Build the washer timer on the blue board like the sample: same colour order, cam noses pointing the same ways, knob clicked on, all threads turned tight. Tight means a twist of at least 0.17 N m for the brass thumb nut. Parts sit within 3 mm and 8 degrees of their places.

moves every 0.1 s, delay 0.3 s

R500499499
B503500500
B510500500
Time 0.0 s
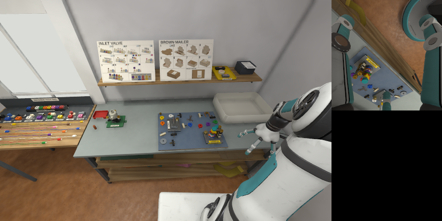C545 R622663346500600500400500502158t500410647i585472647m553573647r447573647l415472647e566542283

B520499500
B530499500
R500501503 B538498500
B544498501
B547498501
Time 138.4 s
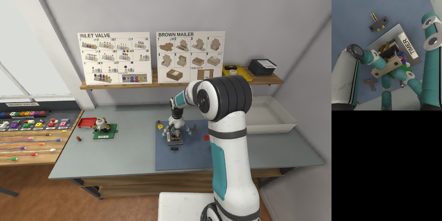C545 R515686382503600496494504600017t500484632i589471646m510513632r490513632l406470644e532554311

R501519500t500502499
R501510499
hold
R501499499
hold
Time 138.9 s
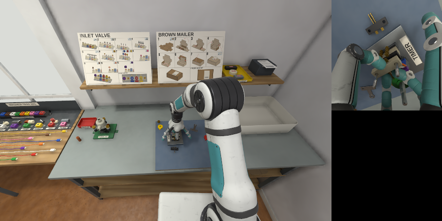C545 R515695382503600496494505600017t500484631i589471646m510513632r490513632l406470644e531558316

hold
hold
R501498499t500501499m497499498r503499498
Rt500501500m499500500r500499500
R501498499t500499500m500501500r500501500
R501496499m501501500r499501500
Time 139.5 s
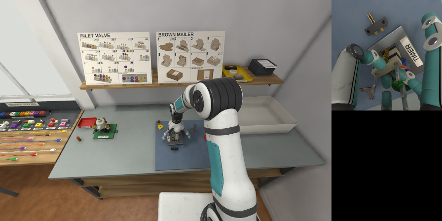C545 R515695382503600496494504600017t500484631i589471646m511513632r490513632l406470644e531559316

R501487499t500498500
R503477499t500497500i504499498m502502500r498502500l497499498
R512470500500498500500t500493501i513496492m503505500r496505500l490497493
R524468502500495500500t500491501i513496492m505508500r495508500l486495490
R539478504500491501500t500489501i513496492m506509501r494509501l486495489
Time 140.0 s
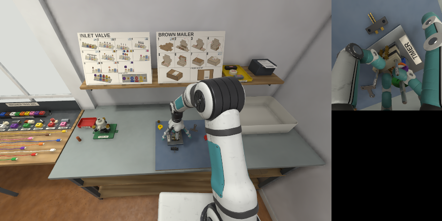C545 R515692382503600496494504600020t500482631i589471645m511514632r489514632l406470644e531558315

R549490505500488501500t500491501i512496491m505508501r495508501l490497492
R553497506500486501500i510497492l494498495
R552498506501484501500i505498495l496499497
R552500505501483501500m501501500
R552503505501483500500i504498496
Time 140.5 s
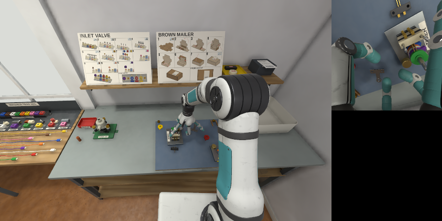C545 R533681384502600496479504598045t500469633i608465634m518524633r482524633l390464632e539552309

R550510505501483500500i502499498
R548517505501483501500
R542526505501484501500i504499496
R535535503501485500500i504499496
R525540502501487500500
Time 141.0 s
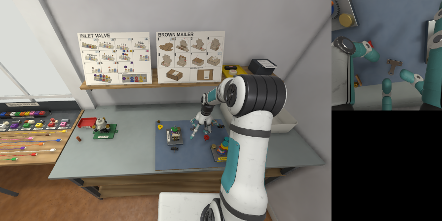C545 R560684388500600498449502586048t500468633i609464633m519526633r481526633l388464630e550554312

R515541501502489500500i502499498
R507533500502492499500
R503522499501496499500
R501510499i504499496
R500503499
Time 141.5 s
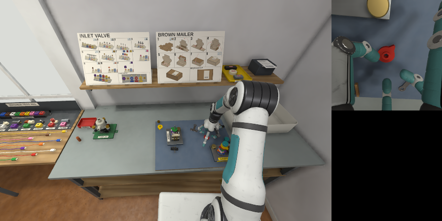C545 R574704389499600500430500571048t500468633i608465633m519526633r481526633l388464630e559565322

R500500499500500500500
Ri502499498
R500500499
R499506499500499500500
R499513499
R499515500500499500500i504499496
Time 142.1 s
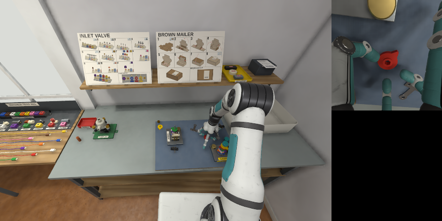C545 R575709390500600500428500569048t500468633i608465633m519526633r481526633l388464630e560568325

R500512500
R500506499
hold
hold
hold
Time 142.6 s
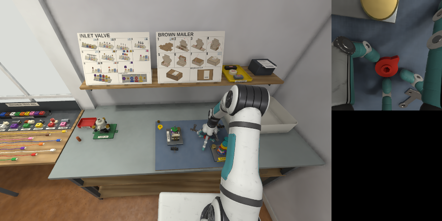C545 R574715390500600499427500568048t500468633i608465633m519526633r481526633l388464630e560572328

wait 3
R500500500
hold
hold
Rt500501500i505499496m499499500r501499500
Rt500505500m497496500r503496500
Rt500508500
Rt500508500i503499497m497496500r503496500
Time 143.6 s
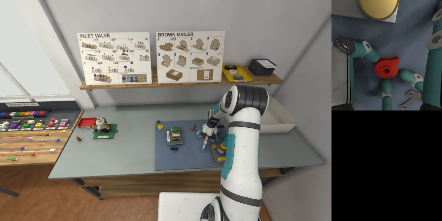C545 R574715390500600500427500568048t500468633i608465633m519526633r481526633l388464630e560572328

Rm497496500r503496500
Rt500501499m499499499r500499499
Rt500503498i501499499m498498498r501498498
Rt500505496i498500502m497497497r502497497l503501503
R500498499t500506497i494502505l507502506
R500494499t500505497i492503506m498496498l508502507
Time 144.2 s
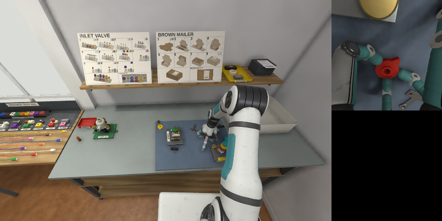C545 R574715390500600500427500568037t500475633i611464631m516522633r484522633l388464630e560572328

R500488499t500504498i494502505l507502506
R500481499500502500500i494502505l506502504
R500475499500506500500i494502504l504502503
R498467499500515500500i496501503l503501502
R495460500500525500500l505502503
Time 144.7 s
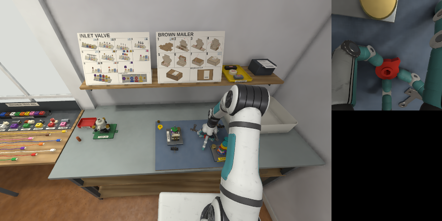C545 R574713390500600500427500568036t500476632i604466637m516522632r484522632l395466636e560571327

R490459500500531500500i497501502
R486461501500534500500i499500500
R482466501500536500500l504501502
R478471501500538501500i499500500l504501502
R473476501500538501500i496501502l504501502
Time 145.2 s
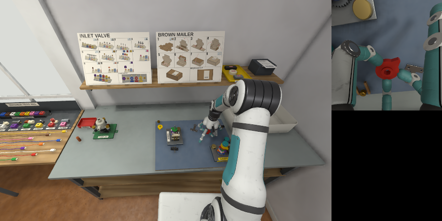C545 R571695390500600500454500589036t500476632i599468640m516522632r485522632l403469641e557561319

R470480501500539500500i495502503l504501502
R468486501500539500500
R467491502500540500500i496502502r503497498l503501501
R466494502500540500500
R465496502500539501500
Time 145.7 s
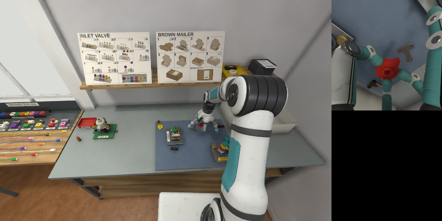C545 R558681391500600500522500597036t500476632i595469642m516522632r485522632l408470644e550554312

R465498502500539501500i498501501
R464499502500538500500
R462499502500537500500
R461500502501536500500
R462502501501533501500
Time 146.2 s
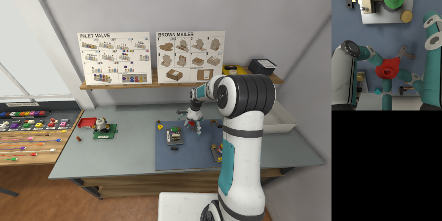C545 R540678393500600500582500557036t500476632i591471645m516522632r485522632l411471645e543553312

R464504501500528501500
R473507502500520500500
R483508501500513500500
R493505499
R499501499501502501500
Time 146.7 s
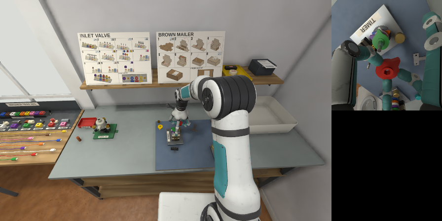C545 R519679394500600500600500498035t500476632i590471645m516522632r485522632l411471645e534556313

hold
hold
R500502498501501501500
R499506498502502501500
R500507498
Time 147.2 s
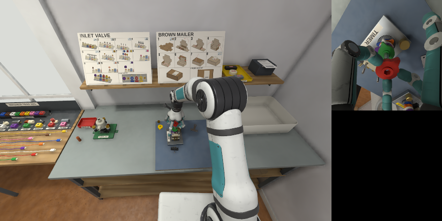C545 R514682395500600500599500486035t500476632i590471645m516522632r485522632l411471645e532557315

R501507499
Ri499500500m496497498r501496499
R501501499
hold
hold
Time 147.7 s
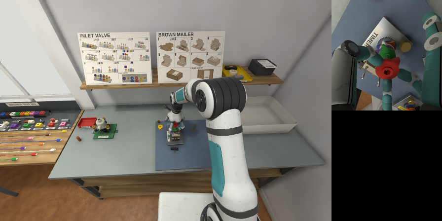C545 R513685394499600502599501484035t500476632i590471645m516522632r485522632l411471645e532558316

hold
R501508499m498496498r503497498
R501516499
R501519499
R501515499
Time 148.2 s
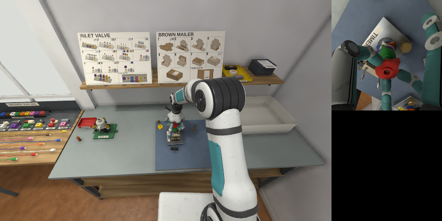C545 R513685394499600502599501484036t500476632i589471645m515522632r484521633l411471645e532558316

R501508499
hold
hold
hold
hold
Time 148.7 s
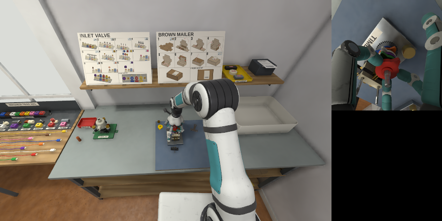C545 R513693394499600502599501484035t500476632i589471645m515522632r484522633l411471645e531562319

Rt500502499m499498499r502498499
R501498499t500501500m500499500r500499500
Rt500499500m500501500r500501500
R501496499m500501500r499501500
R501486499t500499499m501501499
R503475499500501500500t500499500r499501500
R515468501500504500500t500497500m502502500r498502500
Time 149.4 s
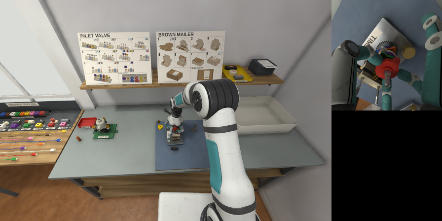C545 R514693394499600502599501484038t500475633i589471645m516523633r484522633l411471645e531562319

R529467502499509501500m501502500
R542474504498513502500t500497500i511496494m501501501r500501500l489496494
R550484506498516502500t500498500i513496492l487496492
R554492506498518502500i513496492l487496492
R553495506497520502500i512496492l488496492
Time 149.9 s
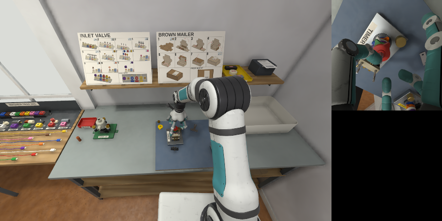C545 R520681395499600501597501478043t500472633i589471645m517524632r482524633l411471645e535556314

R553498506497521501500i509497494l491497494
R552500505497521501500i508497494l492497494
R552502505497522501500i506498495l495498495
R552505506497522501500l497499497
R551511505496521501500
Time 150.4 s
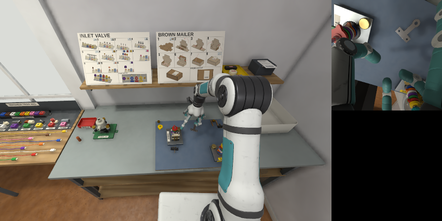C545 R547676399495600498584503446044t500470633i607466634m518525633r483525633l392465634e547557315

R549517505496521501500l496499496
R544525505496520501500l496499496
R538533504497518501500
R528540502497516500500
R518542501498513499500
